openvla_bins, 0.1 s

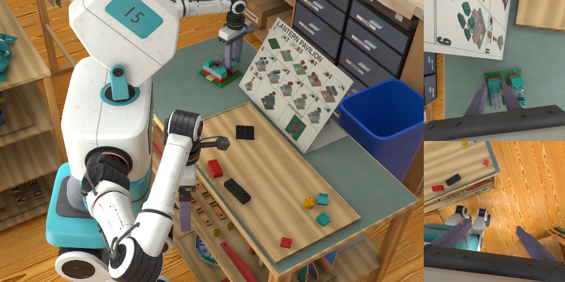R -64 151 1384, -3 71 70, 2 71 -71, 128. L 81 -306 2214, -3 71 70, -70 49 -52, 39. Base. Camera 2146, 3 -71 -70

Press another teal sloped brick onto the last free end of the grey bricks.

128 128 128 128 128 128 255 128 125 125 128 128 128 90 128 128 128
